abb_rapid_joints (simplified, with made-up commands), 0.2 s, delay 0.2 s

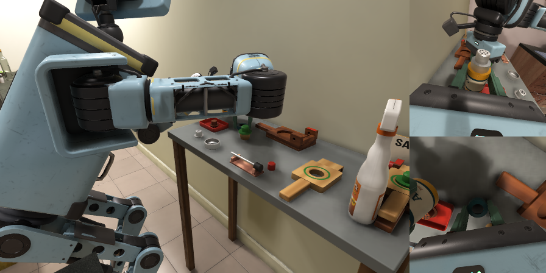R joints 123 21 -88 88 -92 91 -159, 553 -70 21, 0 0 -100, 72 -69 0, 42. L joints 62 -3 -4 103 73 -88 131, 546 14 92, 14 -97 -19, -99 -14 -1, 43. Torso joints 274. Base. Camera 61 -754 366, 40 82 -42, 89 -46 -4
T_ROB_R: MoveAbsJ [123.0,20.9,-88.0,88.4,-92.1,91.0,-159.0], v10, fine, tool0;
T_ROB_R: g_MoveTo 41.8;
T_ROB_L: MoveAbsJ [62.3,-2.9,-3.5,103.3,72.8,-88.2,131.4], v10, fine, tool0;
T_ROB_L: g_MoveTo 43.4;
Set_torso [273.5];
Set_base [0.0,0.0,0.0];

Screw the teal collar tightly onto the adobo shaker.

T_ROB_R: MoveAbsJ [130.5,16.9,-84.8,84.8,-85.5,96.9,-161.3], v300, fine, tool0;
T_ROB_R: g_MoveTo 32.1;
T_ROB_L: MoveAbsJ [62.3,-2.9,-3.5,103.3,72.8,-88.1,131.3], v10, fine, tool0;
T_ROB_L: g_MoveTo 34.0;
Set_base [0.1,0.1,0.0];
